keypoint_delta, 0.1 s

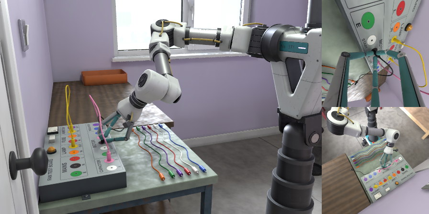R -204 397 946, -61 73 31, -66 -68 32, 9, tips 0 -13 198, 10 4 197, -9 4 197. Base. Camera 474, 0 29 96, 100 1 0

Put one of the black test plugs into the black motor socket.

R505485497503502501497496503t500496502i506505502m494505503 B500500500
